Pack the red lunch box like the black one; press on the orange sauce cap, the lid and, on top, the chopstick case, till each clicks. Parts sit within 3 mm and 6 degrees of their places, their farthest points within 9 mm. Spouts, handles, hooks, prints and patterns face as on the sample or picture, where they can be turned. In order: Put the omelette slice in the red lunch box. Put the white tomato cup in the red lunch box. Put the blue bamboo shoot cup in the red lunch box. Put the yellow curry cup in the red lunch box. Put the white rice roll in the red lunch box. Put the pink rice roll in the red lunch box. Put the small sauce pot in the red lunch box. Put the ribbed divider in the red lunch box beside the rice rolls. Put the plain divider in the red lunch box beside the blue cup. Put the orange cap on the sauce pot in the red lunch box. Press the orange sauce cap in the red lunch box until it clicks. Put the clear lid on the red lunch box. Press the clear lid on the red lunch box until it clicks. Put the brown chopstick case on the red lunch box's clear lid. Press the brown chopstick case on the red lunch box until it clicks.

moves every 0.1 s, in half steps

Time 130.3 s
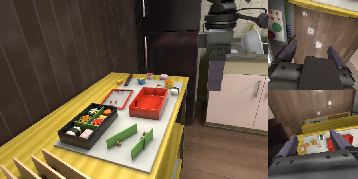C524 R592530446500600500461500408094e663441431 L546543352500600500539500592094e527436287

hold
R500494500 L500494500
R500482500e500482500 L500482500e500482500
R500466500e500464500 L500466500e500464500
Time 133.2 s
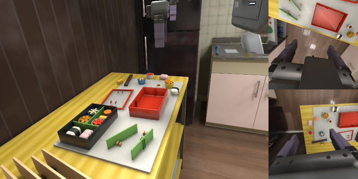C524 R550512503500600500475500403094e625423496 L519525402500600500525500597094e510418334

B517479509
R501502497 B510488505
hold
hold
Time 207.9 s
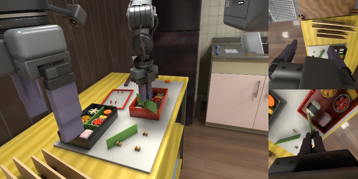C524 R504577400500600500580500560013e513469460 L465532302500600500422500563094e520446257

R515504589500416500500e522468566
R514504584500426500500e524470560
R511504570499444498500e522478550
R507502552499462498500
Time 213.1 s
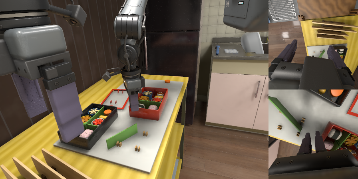C524 R490583389501600500473500596016e512470449 L465532302500600500422500563094e520446257

R450504411500442500500
R457504421498450501500e501528423
R466504437498464501500e505538444
R474504455501478502500e507536457
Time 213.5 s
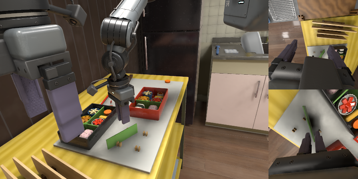C524 R481584373501600500443500582016e512476430 L465532302500600500422500563094e520446257

R483502471501488502500e507524473
R493502488500494500500e503514489
hold
R497500499
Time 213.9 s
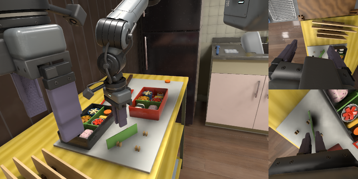C524 R480584370500600500440500580016e513479426 L464532302500600500422500563094e520446257

hold
hold
R501512502500498500504
R503526501
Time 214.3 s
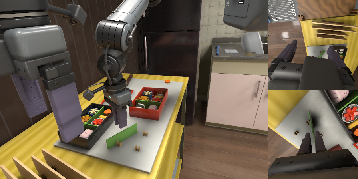C524 R480585370500600500439500579016e513480426 L465532302500600500422500563094e520446257

R503534498500498500500e505528497
R502536499e505540501
R500526500
R500516500
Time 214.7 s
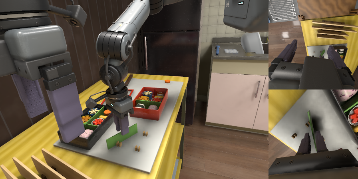C524 R480592370501600500438500579020e513487425 L465532302500600500422500563094e520447257

hold
hold
R500500500
hold
R500500500500498500496
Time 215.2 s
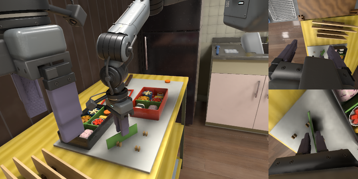C524 R480593370500600500438500579020e514487425 L465532302500600500422500563094e520447257

hold
hold
hold
R500500500500500500496
